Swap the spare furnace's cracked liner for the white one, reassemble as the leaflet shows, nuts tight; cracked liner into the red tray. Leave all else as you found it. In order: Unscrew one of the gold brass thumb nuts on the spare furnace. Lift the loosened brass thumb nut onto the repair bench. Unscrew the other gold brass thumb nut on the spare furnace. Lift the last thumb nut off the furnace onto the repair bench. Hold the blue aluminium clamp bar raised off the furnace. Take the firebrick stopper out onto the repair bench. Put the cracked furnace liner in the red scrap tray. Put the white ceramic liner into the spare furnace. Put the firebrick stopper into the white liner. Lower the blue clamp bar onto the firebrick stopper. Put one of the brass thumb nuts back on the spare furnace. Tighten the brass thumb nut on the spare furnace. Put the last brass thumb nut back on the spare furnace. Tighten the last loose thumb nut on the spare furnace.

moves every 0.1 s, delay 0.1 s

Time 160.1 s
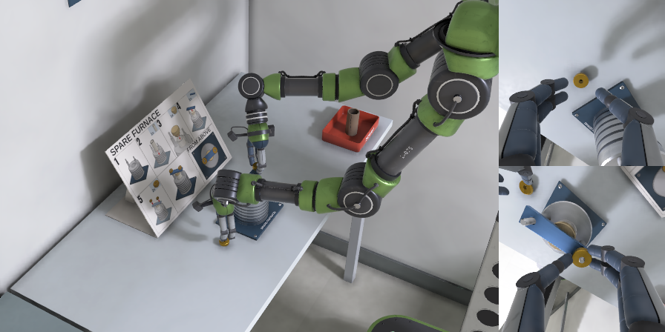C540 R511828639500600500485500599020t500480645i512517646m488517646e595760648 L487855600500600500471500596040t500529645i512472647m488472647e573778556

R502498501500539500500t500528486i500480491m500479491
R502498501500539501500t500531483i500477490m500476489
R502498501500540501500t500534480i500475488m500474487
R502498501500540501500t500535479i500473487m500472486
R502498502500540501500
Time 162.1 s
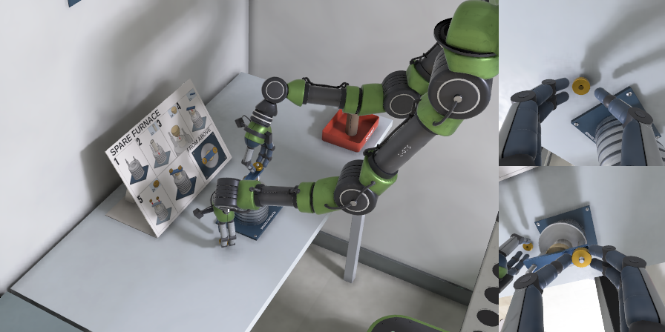C540 R511827639501600500564499577026t500477644i512519646m488519646e609771646 L487864600500600500471500596037t500528645i512473647m488473646e569776558

R502466500t500491501i500510501 L502506500
R502473500t500495501
R501483500
Ri500502500
hold
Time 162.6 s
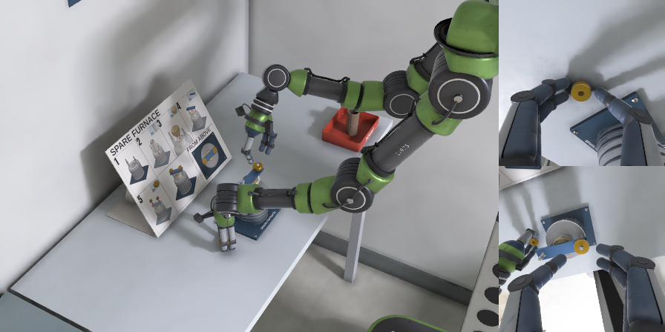C540 R511817639501600500564499577044t500469645i512529647m488529646e608771646 L488866600500600500471500596037t500528645i512473647m488473647e568775558

R501499501
Rm500501500
hold
hold
L502499500
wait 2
Lt500496500i500504500m500504500
Lt500495500i500505500m500505500
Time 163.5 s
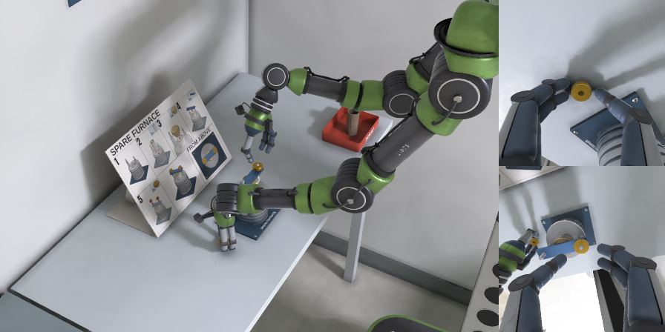C540 R511817639501600500564499577045t500469645i512531646m488530646e608771646 L488866600500600500471500596037t500528645i512473647m488473647e568775558

Li500505500m500505500
Lt500495500i500505500m500505500
Lt500499500i500501500m500501500
Lt500485495i500511497m500511497
Lt500473487i500521492m500521492
